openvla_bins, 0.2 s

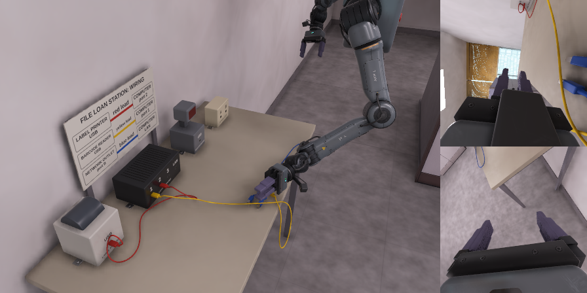R 474 -481 1893, -20 98 -2, -73 -14 67, 94. L 134 156 1221, -71 44 -54, 7 82 57, 24. Base. Camera 1708, 0 -82 -58

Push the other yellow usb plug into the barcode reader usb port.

128 128 128 128 128 128 255 128 128 128 128 128 128 65 128 128 128
